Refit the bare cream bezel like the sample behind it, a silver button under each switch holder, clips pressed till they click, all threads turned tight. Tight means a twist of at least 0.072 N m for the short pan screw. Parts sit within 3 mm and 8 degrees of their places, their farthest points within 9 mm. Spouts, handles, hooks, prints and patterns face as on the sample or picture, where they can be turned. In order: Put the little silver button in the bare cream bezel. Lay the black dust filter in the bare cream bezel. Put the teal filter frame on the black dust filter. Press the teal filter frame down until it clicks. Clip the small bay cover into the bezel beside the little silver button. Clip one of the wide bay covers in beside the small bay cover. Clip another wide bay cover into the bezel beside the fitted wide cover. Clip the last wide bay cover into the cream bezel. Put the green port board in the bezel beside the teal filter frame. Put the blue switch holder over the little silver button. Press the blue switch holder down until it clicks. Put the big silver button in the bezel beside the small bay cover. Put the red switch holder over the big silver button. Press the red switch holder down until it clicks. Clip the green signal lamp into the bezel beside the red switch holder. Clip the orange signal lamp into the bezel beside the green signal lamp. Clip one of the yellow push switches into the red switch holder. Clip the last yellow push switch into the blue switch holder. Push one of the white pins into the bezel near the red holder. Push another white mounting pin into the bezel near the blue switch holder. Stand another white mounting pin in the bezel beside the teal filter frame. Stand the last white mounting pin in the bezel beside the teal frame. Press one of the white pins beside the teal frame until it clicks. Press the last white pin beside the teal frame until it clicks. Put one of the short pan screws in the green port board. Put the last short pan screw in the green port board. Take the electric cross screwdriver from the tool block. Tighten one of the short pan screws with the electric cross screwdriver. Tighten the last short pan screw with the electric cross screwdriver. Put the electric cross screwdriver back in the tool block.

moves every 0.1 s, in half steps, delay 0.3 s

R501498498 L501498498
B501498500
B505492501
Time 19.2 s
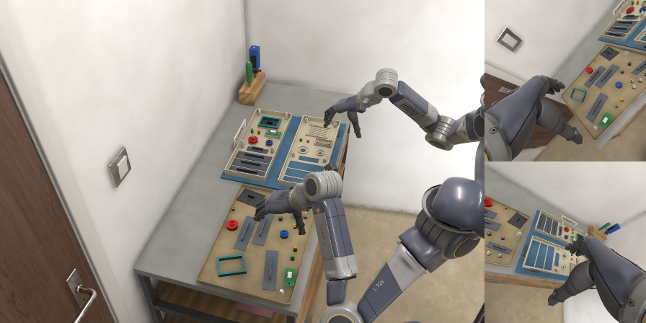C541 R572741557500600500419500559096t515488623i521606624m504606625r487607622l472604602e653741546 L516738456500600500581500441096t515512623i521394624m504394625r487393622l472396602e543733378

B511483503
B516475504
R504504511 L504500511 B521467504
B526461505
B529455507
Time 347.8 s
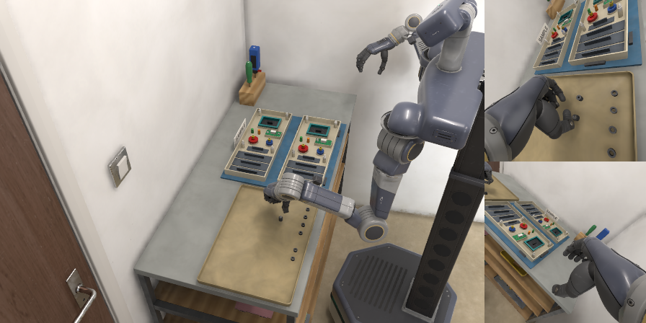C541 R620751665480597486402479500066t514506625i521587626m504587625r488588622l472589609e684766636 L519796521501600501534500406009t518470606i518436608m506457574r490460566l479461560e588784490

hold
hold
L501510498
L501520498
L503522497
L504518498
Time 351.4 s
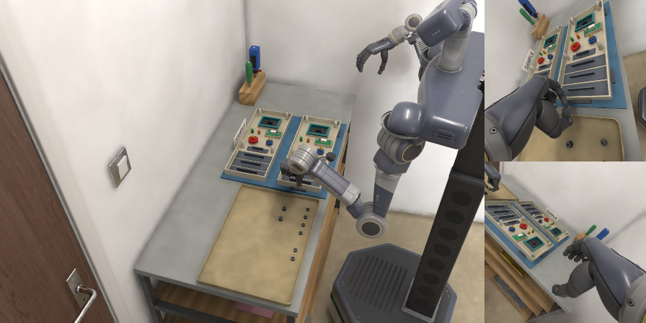C541 R620751665480597486402479500066t514506625i521587626m504587625r488588622l472589609e684766636 L536790549500600499518499402000t518464607i520446608m506455562r490458556l478458551e590785495

L554500590502512501500
L554500590502514501500
L554500590501514498500
L553498592501514498500
L553498592502514501500
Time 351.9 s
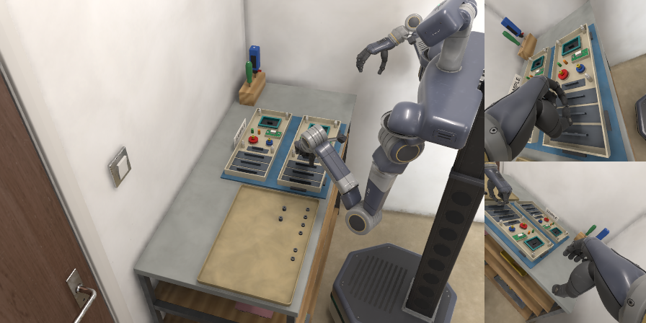C541 R620751665480597486402479500066t514506625i521587626m504587625r488588622l472589609e684766636 L551790575500600499505499400000t518464607i520446608m506455562r490458556l478458551e584784497

L553502592502514501500
L553508589503514500500
L550518587503512500500
L545530577503512500500e479480550
L530542551503508500500
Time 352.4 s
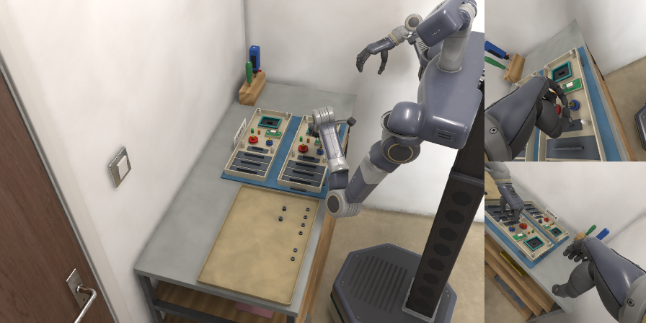C541 R620751666480597486402479500066t514506625i521587626m504587625r488588622l472589609e684766636 L566790601500600499492499400000t518464607i520446608m506455562r490458556l478458551e569779508

L513546524503504500500t502493496r500499500
L503530505
hold
hold
L500498497500500500500
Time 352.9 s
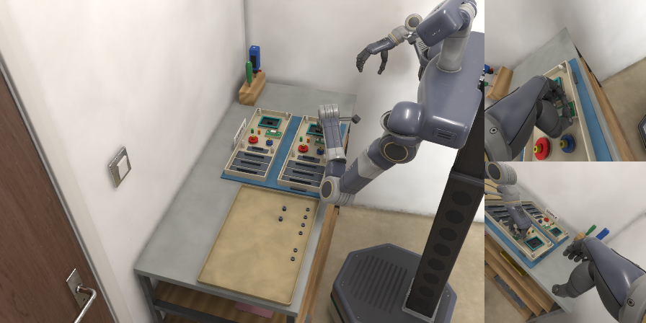C541 R620751666480597486402479500066t514506625i521587626m504587625r488588622l472589609e684766636 L575800615500600499484499401000t518464607i520446608m506455562r490458556l478458551e566776518

hold
hold
L497500497502500491500
L496502499503500484500
L496502499503500481500
L497502497503500484500
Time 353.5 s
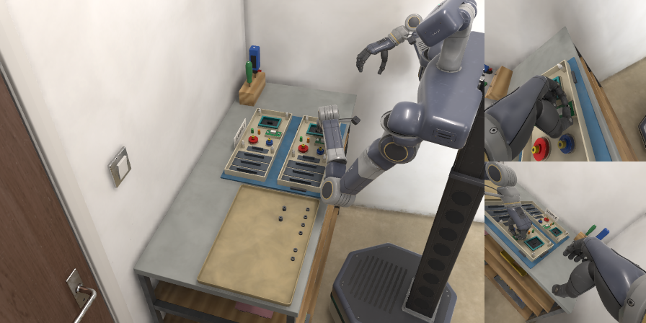C541 R620751666480597486402479500066t514506625i521587626m504587625r488588622l472589609e684766636 L574800615501600500483500401000t518464607i520446608m506455562r490457556l478458551e566776518

L498502496502500491500
L500502497500500497500
L501504498
L501504498
hold
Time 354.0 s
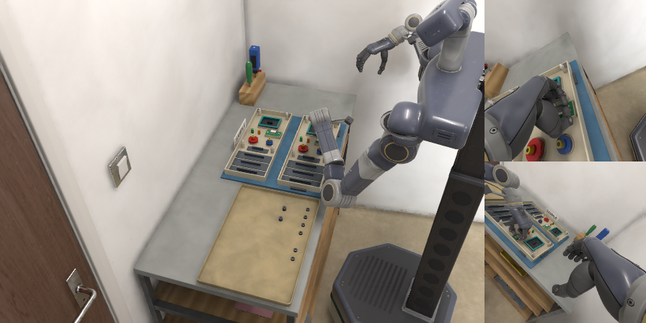C541 R620751666480597486402479500066t514506625i521587626m504587625r488588622l472589609e684766636 L574801616513599502484504401000t518464607i520446608m506455562r490457556l478458551e567777516

hold
hold
L501502496
hold
L500502497
Lt502494497i500506496
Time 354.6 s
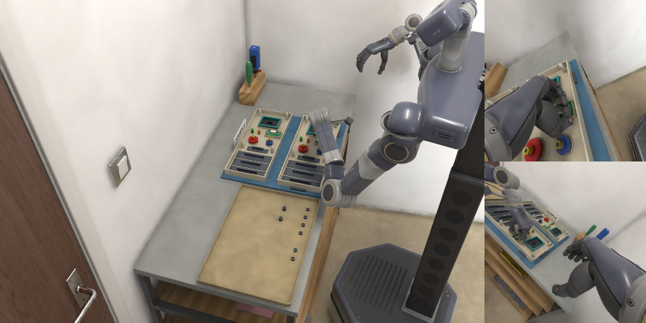C541 R620751666480597486402479500066t514506625i521587626m504587625r488588622l472589609e684766636 L574802616513599501484503401000t518464607i520446608m506455562r490457556l478458551e567777516

Lt501498499i500502499
Lt500501500i500499500
Lt499502500i500498500
L501498498t499504500i500496500
Lt499505500i499492500m500501504r500502502l500501501
